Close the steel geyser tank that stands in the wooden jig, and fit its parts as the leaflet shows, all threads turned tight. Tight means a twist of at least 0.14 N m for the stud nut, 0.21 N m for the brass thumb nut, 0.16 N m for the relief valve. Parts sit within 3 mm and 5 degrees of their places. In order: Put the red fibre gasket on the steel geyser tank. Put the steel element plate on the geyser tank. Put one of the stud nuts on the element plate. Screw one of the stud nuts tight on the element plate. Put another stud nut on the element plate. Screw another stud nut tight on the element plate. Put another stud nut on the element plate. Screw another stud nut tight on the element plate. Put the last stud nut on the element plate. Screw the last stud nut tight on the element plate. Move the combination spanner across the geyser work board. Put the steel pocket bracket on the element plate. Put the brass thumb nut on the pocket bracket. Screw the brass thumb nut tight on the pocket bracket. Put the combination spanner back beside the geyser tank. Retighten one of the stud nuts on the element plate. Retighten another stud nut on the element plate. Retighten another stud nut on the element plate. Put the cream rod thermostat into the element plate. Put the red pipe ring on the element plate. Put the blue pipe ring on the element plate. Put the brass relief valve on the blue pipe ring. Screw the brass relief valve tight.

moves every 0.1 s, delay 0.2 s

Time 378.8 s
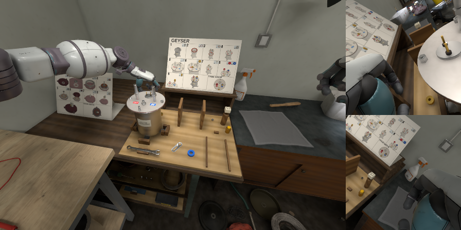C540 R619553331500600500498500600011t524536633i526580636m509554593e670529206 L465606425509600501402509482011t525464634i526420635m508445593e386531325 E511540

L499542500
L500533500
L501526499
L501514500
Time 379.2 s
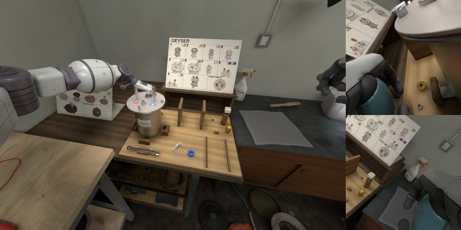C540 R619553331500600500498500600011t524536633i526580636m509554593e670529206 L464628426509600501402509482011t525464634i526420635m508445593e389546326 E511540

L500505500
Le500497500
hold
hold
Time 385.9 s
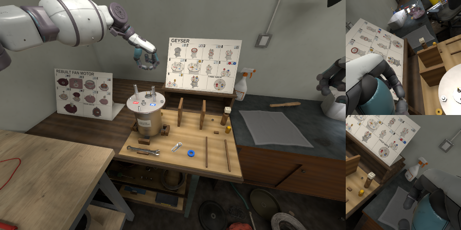C540 R619553331500600500498500600011t524536633i526580636m509554593e670529206 L468563423500600500401500485000t524457633i527429636m509444579e391513324 E511540

L491453485500498500500e490478487
L490472485500491500500
L492488489500485500500
L494498491499482500500
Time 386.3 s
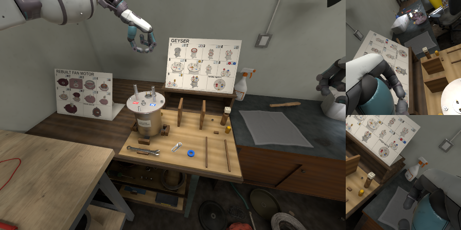C540 R619554331499600500498500600011t524536633i526580636m509554593e670529206 L465542419500600500402500482000t524457633i527429636m509444579e390503320 E511540

L495500492499481500500
L495501491500480500500e479489480
L493502489501480499500e477493480
L493503487501481499500e477500482
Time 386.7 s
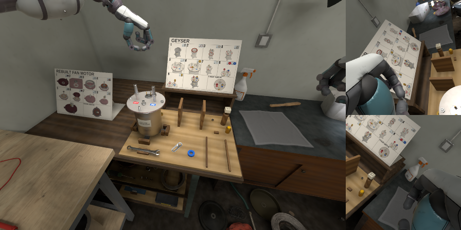C540 R619553331499600500498500600011t524536633i526580636m509554593e670529206 L462541414499600499412499453000t524457633i527429636m509444579e379498311 E511540

L492505488500481500500e479506485
L492506489500481500500e480512488
L492508488500481500500e480514488
L492510486500481500500e482511488
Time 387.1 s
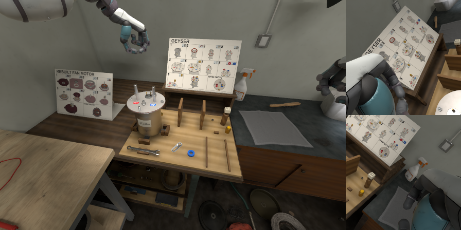C540 R619553331499600500498500600011t524536633i526580636m509554593e670529206 L459543409500600500428500430000t524457633i527429636m509444579e370500304 E511540

L492510486500481500500e484511489
L492511486500481500500e486507489
L492512487500481500500e489504490
L493511487500481500500e490508493
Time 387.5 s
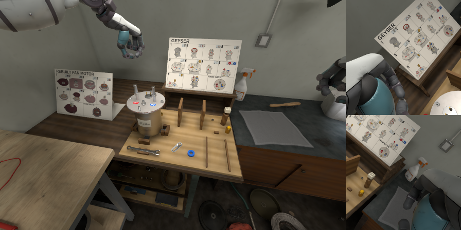C540 R619553331499600500498500600011t524536633i526580636m509554593e670529206 L456548403500600500450500413000t524457633i527429636m509444579e363505300 E511540

L493513488500480500500e492511496
L493513489500480500500e494506496
L494514489500481500500e497501497
L494514490500481500500e499498498
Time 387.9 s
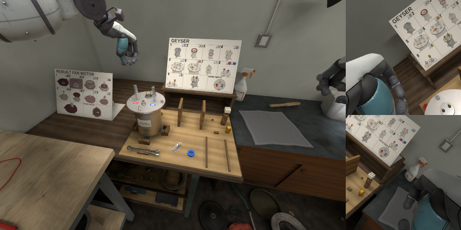C540 R619553331499600500498500600011t524536633i526580636m509554593e670529206 L453552399501600500474500403000t524457633i527429636m509444579e360507297 E511540

L494514491500481501500e501497500
L495515491500481501500e503497502
L496517491499482500500
L494528489499488500500
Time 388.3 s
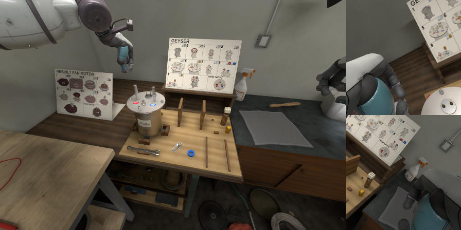C540 R619553331500600500498500600011t524536633i526580636m509554593e670529206 L451558394501600501502501400000t524457633i527429636m509444579e359508296 E511540

L492539487500495501500
L492543489500498501500e492516497
L495540493e494512498
L499532497e498509501
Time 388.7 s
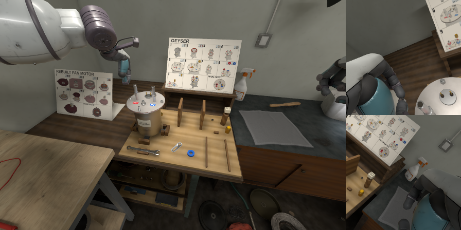C540 R619553331500600500498500600011t524536633i526580636m509554593e670529206 L447573389500600500517500401000t524457633i527429636m509444579e357512296 E511540

L500526499e499509502
L501514500e499505501
Le499502500
hold
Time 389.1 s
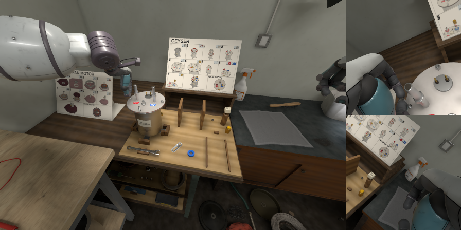C540 R619554331500600500498500600011t524536633i526580636m509554593e670529206 L447584388500600500517500401000t524457633i527429636m509444579e356515296 E511540

hold
L500500500
L500502501
L500504501
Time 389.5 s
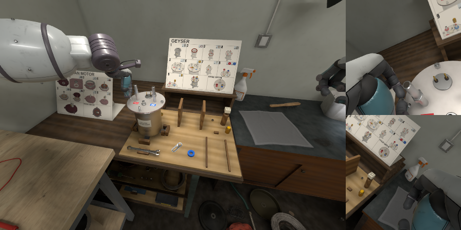C540 R619554331500600500498500600011t524536633i526580636m509554593e670529206 L447584388500600500517500401000t524457633i527429636m509444579e356516296 E511540

L500505500
L499506500500500499500
L499506500
L500506500
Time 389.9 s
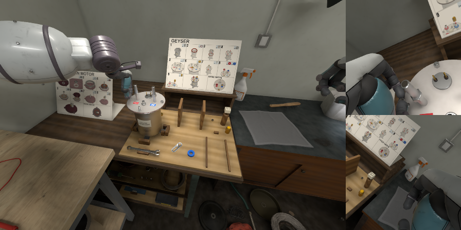C540 R619554331500600500498500600011t524536633i526580636m509554593e670529206 L447586388500600500517500401000t524457633i527429636m509444579e356516297 E511540

L501505500
L500505501
L500505500
L500505500
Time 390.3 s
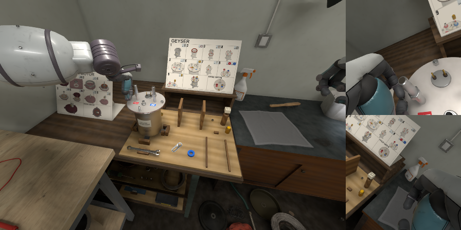C540 R619554331500600500498500600011t524536633i526580636m509554593e670529206 L447589388501600500517500401000t524457633i527429636m509444579e356518297 E511540

L500503500
hold
hold
hold
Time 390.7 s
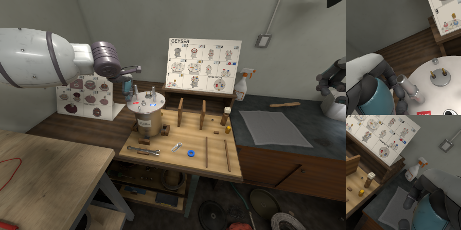C540 R619554331500600500498500600011t524536633i526580636m509554593e670529206 L447590389501600500517500401000t524457633i527429635m509444579e356518297 E511540

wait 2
Lt500499499i500501499m500500501
Lt500504500i501496500m500500503
Lt500505500i501495500m500500504
Li500496500
Lt501502500m500500503
Li498500500
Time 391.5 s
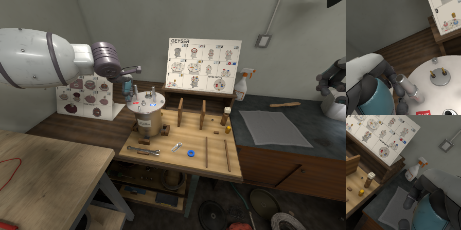C540 R619554331500600500498500600011t524536633i526580636m509554593e670529206 L447590388501600500517500401006t524461633i528425635m509444582e356518297 E511540

Lt501499500i499501500m500500502
Lt501496500i500503500
Lt501493499i501507499m500500501
Lt500491498i501508498m500500501
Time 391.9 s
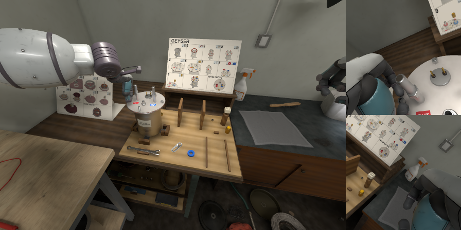C540 R619554331500600500498500600011t524536633i526580636m509554593e670529206 L447590388501600500517500401006t525461633i527426635m509444585e356518297 E511540

Lt499493498i501507498
Lm500500501
Lt498494498i502506498
Lt497493498i503506498
Lt496493498i503507498m500500501
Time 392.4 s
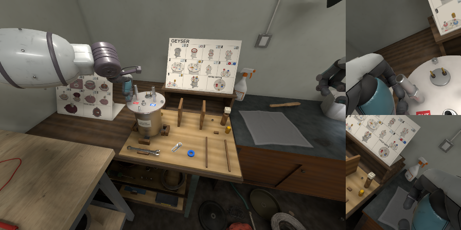C540 R619554331500600500498500600011t524536633i526580636m509554593e670529206 L447590388501600500517500401001t525458633i527429636m509444586e356518297 E511540

Lt496492498i503507497
Lt497491498i503508497
hold
Lt500491498i501507497
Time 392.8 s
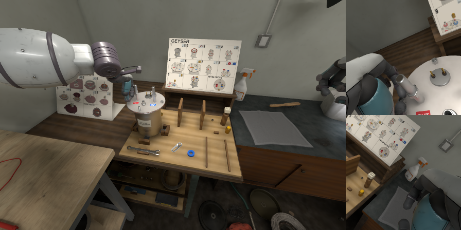C540 R619554331500600500498500600011t524536633i526580636m509554593e670529206 L447590388501600500517500401000t519456634i532431636m509444587e356518297 E511540

Lt498498499i502501499
Lt496501499i504498499
Li503497500
Lt500503500i500495500
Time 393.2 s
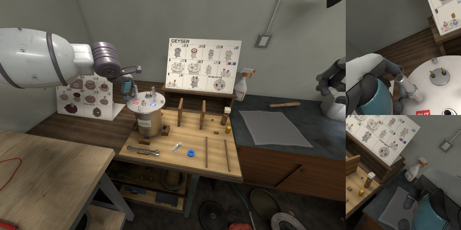C540 R619554331500600500498500600011t524536633i526580636m509554593e670529206 L447590388501600500517500401000t515455633i536433635m509444587e356518297 E511540

Lt506505500i495494500
Lt510506500i490495500
Lt511504500i491497500
Lt507500500i494501500
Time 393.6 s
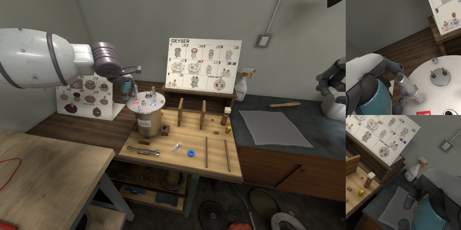C540 R619554331500600500498500600011t524536633i526580636m509554593e670529206 L447590388501600500517500401004t516459633i534427635m509444587e356518297 E511540

Lt503495499i498505499
Lt501491498i500508498
Lt500492498i501508498
Lt499494499
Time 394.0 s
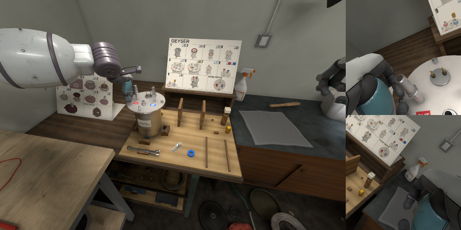C540 R619554331500600500498500600011t524536633i526580636m509554593e670529206 L447590388501600500517500401004t525460633i527427635m509444587e356518297 E511540

Lt499494498i502506498
Lt498493498
Lt497493498i503506498
Lt496492498i503507498
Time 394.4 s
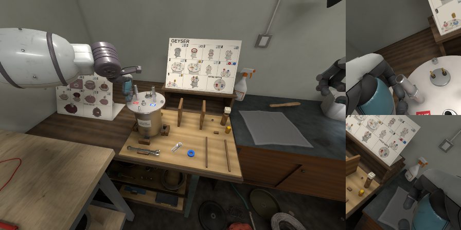C540 R619554331500600500498500600011t524536633i526580636m509554593e670529206 L447590388501600500517500401001t524458633i527429636m509444587e356518297 E511540

Lt497492498i503507498
Lt498491498i503508497
Lt499491498
Lt497497499i502502499
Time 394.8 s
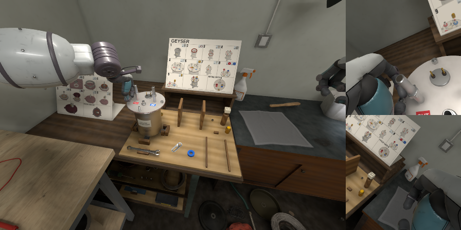C540 R619554331500600500498500600011t524536633i526580636m509554593e670529206 L447590388501600500517500401000t518456634i533431636m509444587e356518297 E511540

Lt497500499i503499499
Lt496502500i503497500
Lt499502500i502496500
Lt504504500i497495500
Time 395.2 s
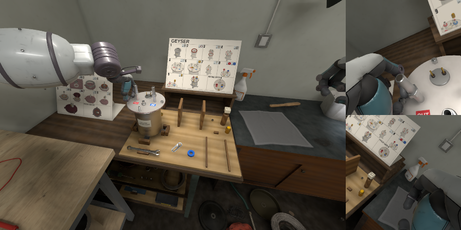C540 R619554331500600500498500600011t524536633i526580636m509554593e670529206 L447590388501600500517500401000t514455633i537433635m509444587e356518297 E511540

Lt509506500i492494500
Lt511505500i490495500
Lt508501500i492499500
Lt505497499i497503499
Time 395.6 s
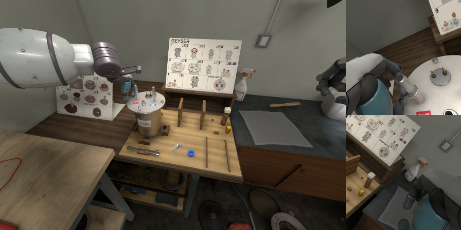C540 R619554331500600500498500600011t524536633i526580636m509554593e670529206 L447590388501600500517500401005t519461633i532426636m509444587e356518297 E511540

Lt502492498i500507498
Lt501491498i501508498
Lt499493499
Li501506498
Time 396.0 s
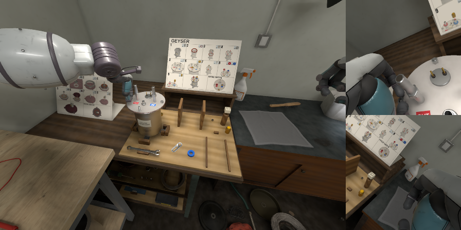C540 R619554331500600500498500600011t524536633i526580636m509554593e670529206 L447590388501600500517500401002t525459633i527428635m509444587e356518297 E511540

Lt498494498i502506498
Lt497493498i503506498
Lt497493498i504507498
Lt496492497
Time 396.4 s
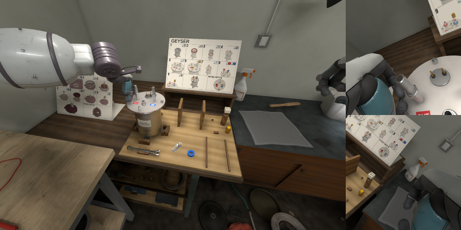C540 R619554331500600500498500600011t524536633i526580636m509554593e670529206 L447590388501600500517500401000t524457634i528429635m509444587e356518297 E511540

Lt497491497i502508497
Li501508497
Lt500491498
Lt498498500i503500500
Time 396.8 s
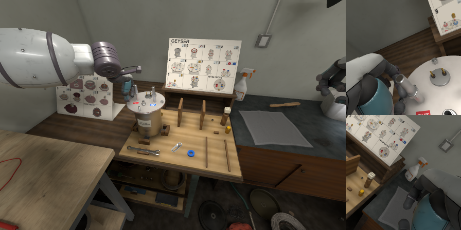C540 R619554331500600500498500600011t524536633i526580636m509554593e670529206 L447590388501600500517500401000t517456634i533432636m509444587e356518297 E511540

Lt496501500i504497500
hold
Lt501504500i499495500
Lt507506500i494494500
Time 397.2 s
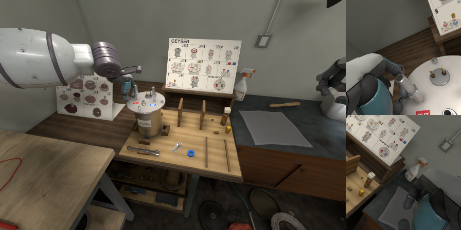C540 R619554331500600500498500600011t524536633i526580636m509554593e670529206 L447590388501600500517500401000t513455634i538432636m509444587e356518297 E511540

Lt511506500i490495500
Lt510503499i491498499
Lt506498499i495502499
Lt503494499i499506499
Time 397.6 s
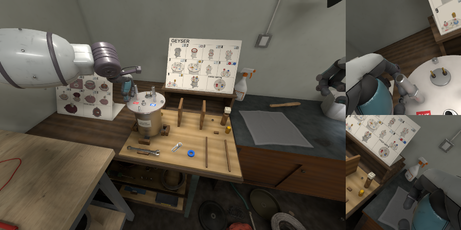C540 R619554331500600500498500600011t524536633i526580636m509554593e670529206 L447590388501600500517500401007t521462634i530425636m509444587e356518297 E511540

Lt502491499i501508499
Lt500493498i501507498
Lt499494498
Lt498494498i502506498
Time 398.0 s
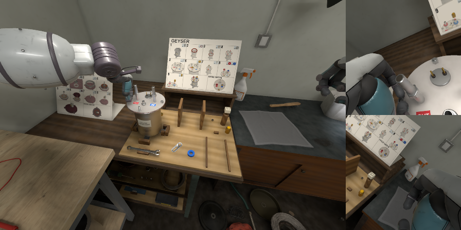C540 R619554331500600500498500600011t524536633i526580636m509554593e670529206 L447590388501600500517500401001t525458633i527429636m509444587e356518297 E511540

Lt498493498i503506498
Lt497493498i503506498
Lt497492498i503507497
Lt497492498i503507497
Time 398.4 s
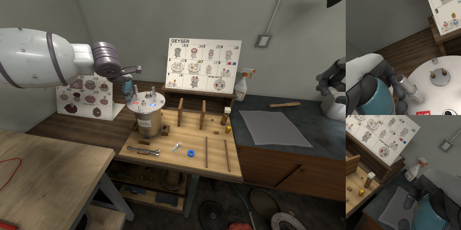C540 R619554331500600500498500600011t524536633i526580636m509554593e670529206 L447590388501600500517500401000t523457634i529430636m509444587e356518297 E511540

Lt498491498i502508497
Lt499491497
Lt497497500i501501500
Lt496500500i503498500
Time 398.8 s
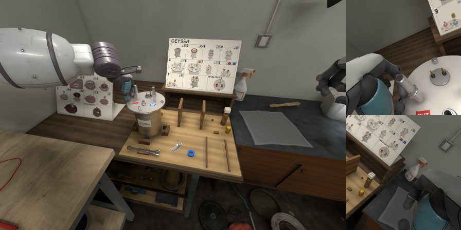C540 R619554331500600500498500600011t524536633i526580636m509554593e670529206 L447590388501600500517500401000t517455634i535433636m509444587e356518297 E511540

Lt496502500i504497500
Lt500503499i502496499
Lt505505500i496495500
Lt510506500i491494500
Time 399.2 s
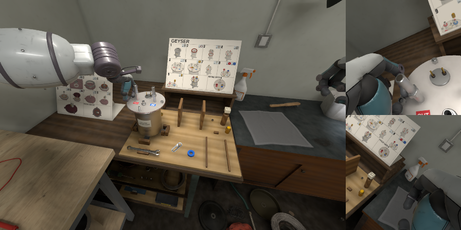C540 R619554331500600500498500600011t524536633i526580636m509554593e670529206 L447590388501600500517500401000t512456634i538431636m509444587e356518297 E511540

Lt511504500i490496500
Lt508500499i494500499
Lt504496499i498504499
Lt501492498i500508498
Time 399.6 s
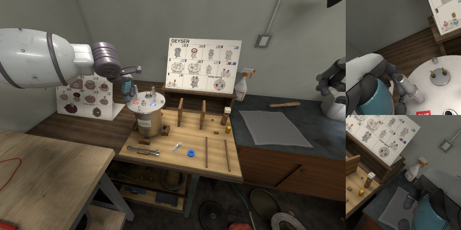C540 R619554331500600500498500600011t524536633i526580636m509554593e670529206 L447590388501600500517500401007t523462633i528425635m509444587e356518297 E511540

Lt501492499i501508499
Lt499494499
Lt498494498
Li502506498
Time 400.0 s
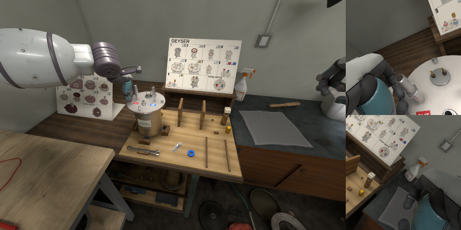C540 R619554331500600500498500600011t524536633i526580636m509554593e670529206 L447590388501600500517500401001t525458633i527429635m509444587e356518297 E511540

Lt497493497i503506497
Lt496493498i503507497
Lt497492498i503507497
Lt497491498i502508497
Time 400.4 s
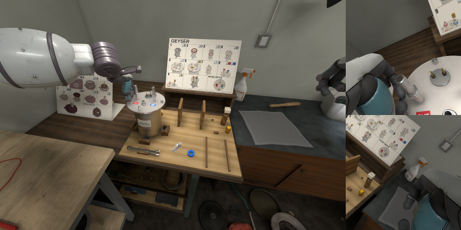C540 R619554331500600500498500600011t524536633i526580636m509554593e670529206 L447590388501600500517500401000t522457633i530430636m509444587e356518297 E511540

hold
hold
Lt497499500i503499500
Lt496501500i505497500
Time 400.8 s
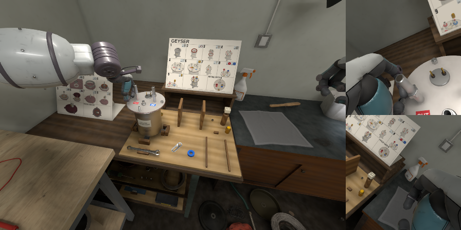C540 R619554331500600500498500600011t524536633i526580636m509554593e670529206 L447590388501600500517500401000t516454633i535433636m509444587e356518297 E511540

Lt497503500i503496500
Lt502505500i498495500
Lt508506500i492495500
Lt511505500i490495500
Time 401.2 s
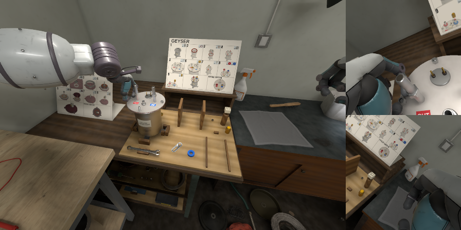C540 R619554331500600500498500600011t524536633i526580636m509554593e670529206 L447590388501600500517500401000t512456633i538430636m509444587e356518297 E511540

Lt509502500i492498500
Lt505498499i496502499
Lt503493498i500507498
Lt502491498i501508498
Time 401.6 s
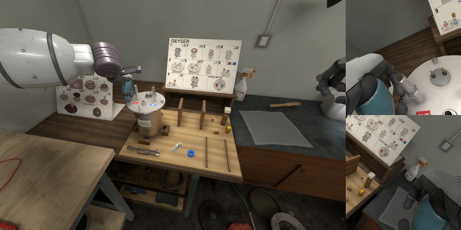C540 R619554331500600500498500600011t524536633i526580636m509554593e670529206 L447590388501600500517500401007t524462634i527425636m509444587e356518297 E511540

Lt500493499i501507499
Lt499494499
Lt498494498i502506498
Lt497493497i503506497
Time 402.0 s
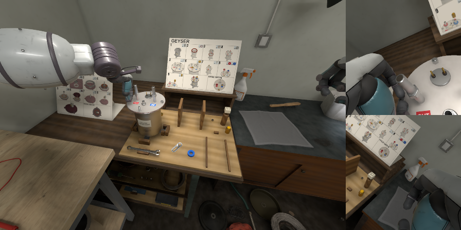C540 R619554331500600500498500600011t524536633i526580636m509554593e670529206 L447590388501600500517500401000t525458633i527429636m509444587e356518297 E511540

Lt497493497i504506497
Lt497492498i503507497
Lt497492498i502508497
Lt498491498i501508497
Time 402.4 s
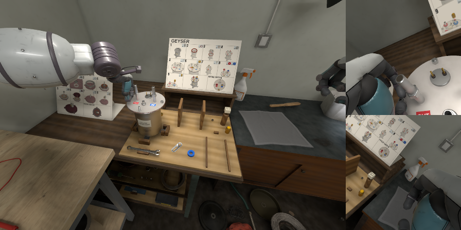C540 R619554331500600500498500600011t524536633i526580636m509554593e670529206 L447590388501600500517500401000t521457633i531430636m509444587e356518297 E511540

hold
Lt497498500i502501500
Lt496501500i504498500
Li504496500
